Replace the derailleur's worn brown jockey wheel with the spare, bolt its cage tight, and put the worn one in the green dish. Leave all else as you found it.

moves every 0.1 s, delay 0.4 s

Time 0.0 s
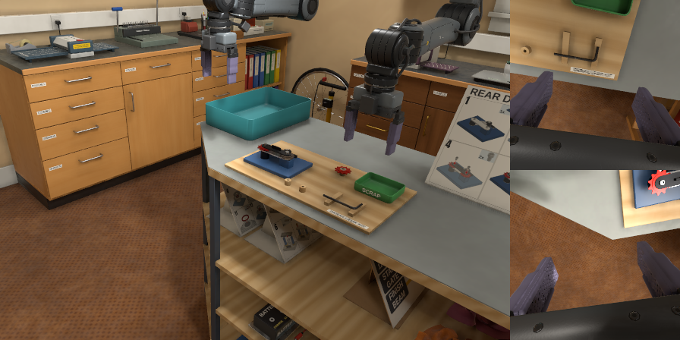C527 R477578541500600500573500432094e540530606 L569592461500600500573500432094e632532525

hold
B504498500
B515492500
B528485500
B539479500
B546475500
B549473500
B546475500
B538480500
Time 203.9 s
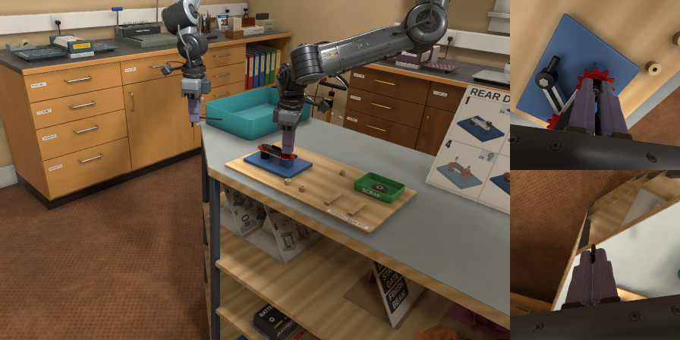C527 R460609535500600500517500599004e462508602 L528621512500600500460500408008e601533502

L499500501500558500500
L499500501500559501500
L500500501500558501500
L500500501500558500500
L500500501500558500500
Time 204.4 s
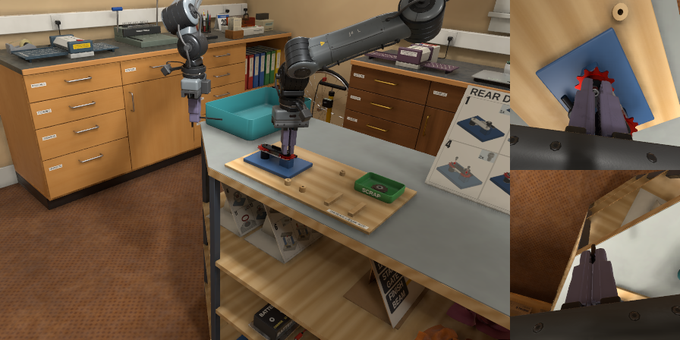C527 R460609535500600500517500599004e462508602 L528621512500600500400500496008e595525493

L500500500500558500500
L500500500500559500500e484480492
L500500500500559500500
L500500500500558500500
L500500500500558501500
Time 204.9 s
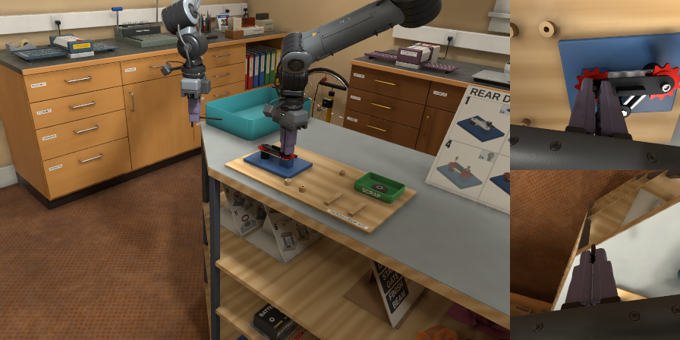C527 R460609535500600500517500599004e462508602 L528621512500600500463500593008e586514486

L500500500500557501500
L500499500500551500500
L500499500499543500507
L500499499499528500500
L500499499500513500500
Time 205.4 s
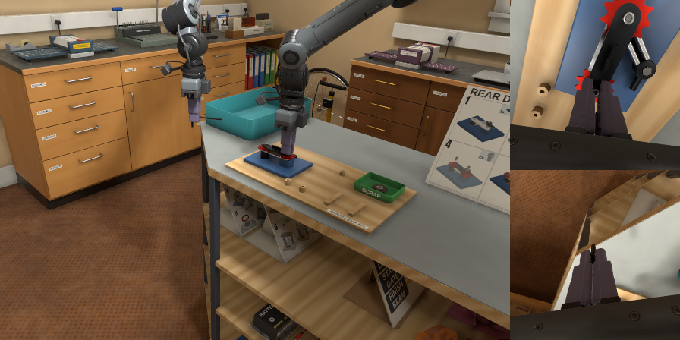C527 R460609535500600500517500599004e462508602 L528621512499600500559500581008e579505484

L500499499500505500500
hold
hold
hold
hold
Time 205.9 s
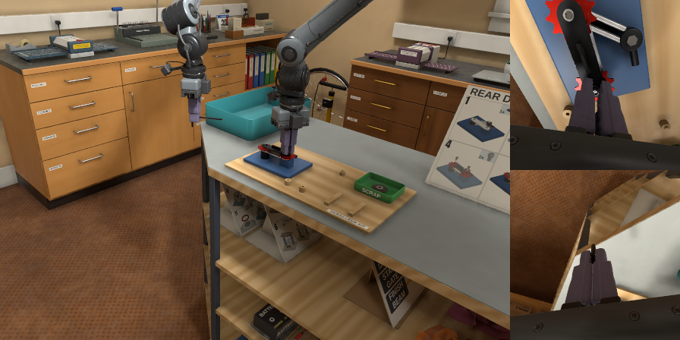C527 R460609535500600500517500599004e462508602 L528621512499600500593500536010e574499484

hold
L500501501500481500500
L500501501500462500500
L500500500500451500500
L500500499500445500500
L500500499500442500500
L501500500500442500500
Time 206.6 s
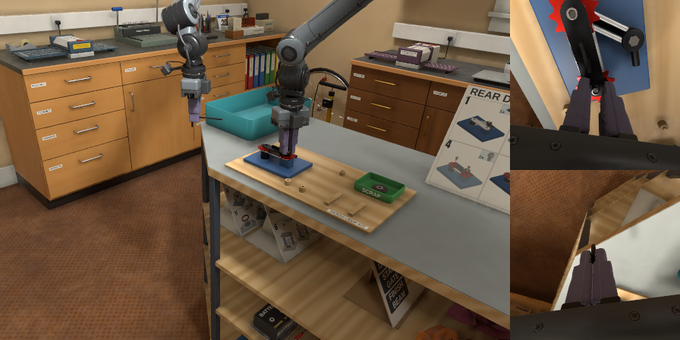C527 R460609535500600500517500599004e462508602 L528621512500600500589500546015e574500484

L500500501500442500500
L500501500500442500500
L500500500500441500500
L500500499500441500500
L500500500500442500500
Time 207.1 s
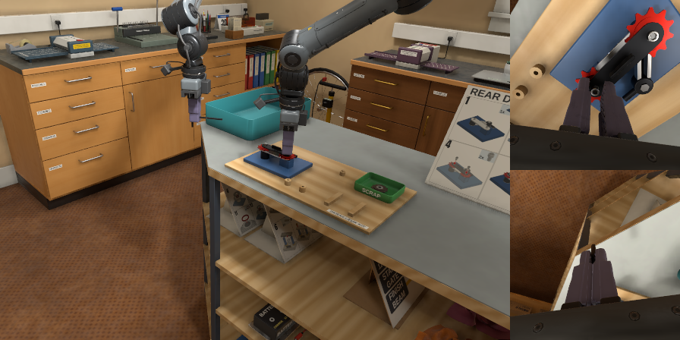C527 R460609535500600500517500599004e462508602 L528621512500600500494500600015e585512485

L500500501500442500500
L500501500500442500500
L500501500500442500500
L500500500500442500500
L499500500500442500500
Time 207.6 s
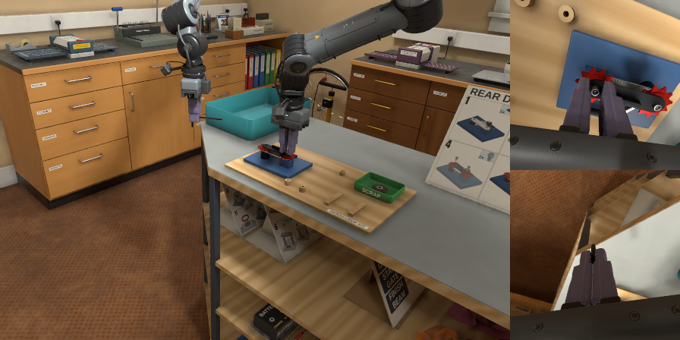C527 R460609535500600500517500599004e462508602 L528621512500600500412500548015e592519489

L500500500500442500500
L500500500500442500500
L500500501500442500500
L499500501500442500500e508513520
L499500500500442500500
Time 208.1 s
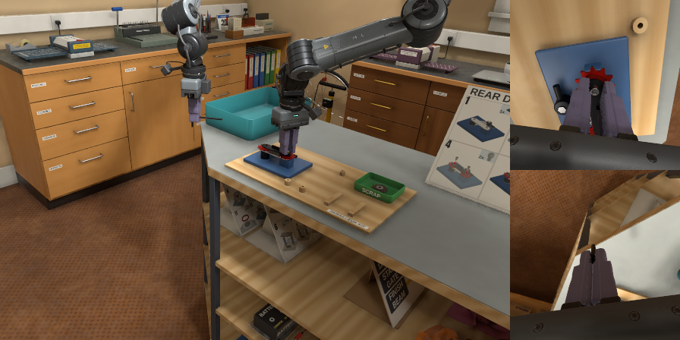C527 R460609535500600500517500599004e462508602 L528621512500600500426500433015e600530498

L500500499500442500500
L501501500500442500500
L500501501500442500500
L499500500500442500500
L500499500499442500500
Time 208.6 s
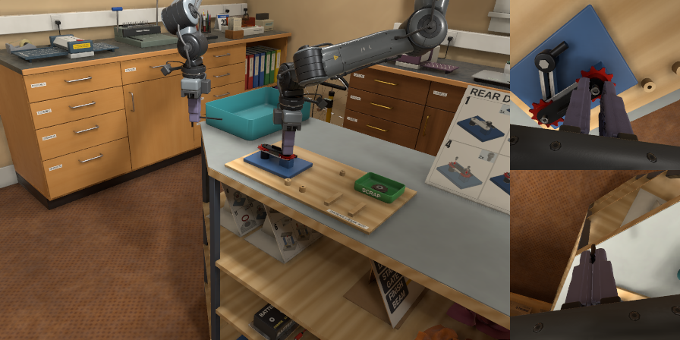C527 R460609535500600500517500599004e462508602 L528621512500600500517500401015e604536507

L500500500499442500500e509507524
L500500500500443500500
L499499500499449500500
L499500501499457500492
L499500500499473501500
